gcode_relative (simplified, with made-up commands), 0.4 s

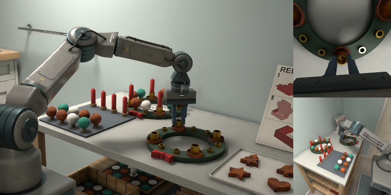R 625 -193 48, 0 -1 -100, -71 70 -1, 25. Base. Camera -450 -787 491, 79 55 -28, 58 -82 3

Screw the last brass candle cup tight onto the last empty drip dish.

G91 G1 X-0.3 Y-0.1 Z-0.1 A0.2 B-0.3 C-23.1 S18.9
